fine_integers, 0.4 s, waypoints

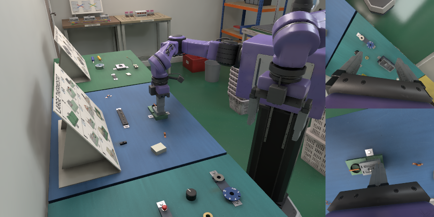R 364 -395 898, 0 0 -100, 50 87 0, 0. L 539 102 1099, 0 0 -100, 0 100 0, 94. Camera 1083 216 1426, -67 -56 -49, -63 77 -2
36412,-39490,89750,8070,30342,20,0,53870,10248,109908,-2,31398,-21,9400

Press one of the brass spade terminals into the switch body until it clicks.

36283,-39817,88457,8007,30371,31,0,53957,10087,109857,-3,31409,0,9400
